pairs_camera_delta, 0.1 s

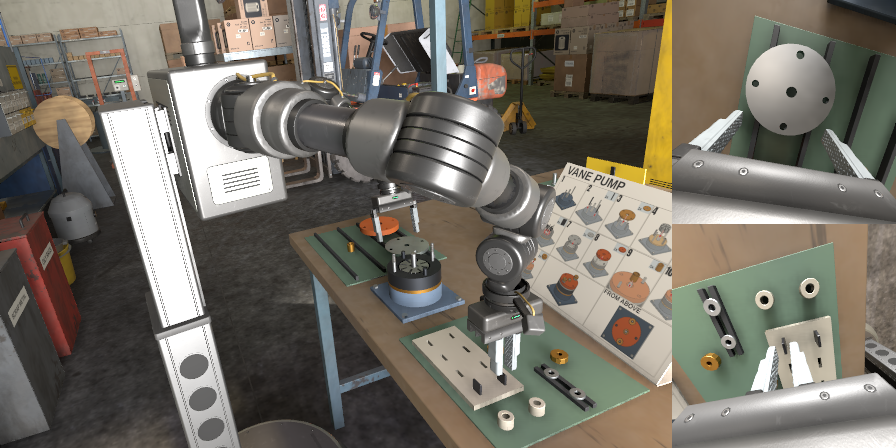R 281 234 765, 11 92 37, -93 22 -28, 18. L 183 26 1344, 19 97 14, -93 23 -30, 110. Base. Camera 575, -11 -92 -37

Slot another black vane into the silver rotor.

R: position x=+0 y=+2 z=+2 | L: position x=+0 y=+0 z=+0 | base forward=+0 left=+0 turn_left=+0.0
